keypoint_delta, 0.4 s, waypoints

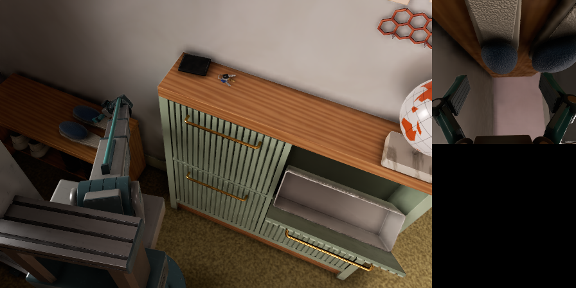R -527 1473 1228, -67 68 29, -39 0 -92, 96. Base. Camera 2031, 4 81 58, 100 -5 0

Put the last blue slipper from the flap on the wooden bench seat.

R496443490 B500500500
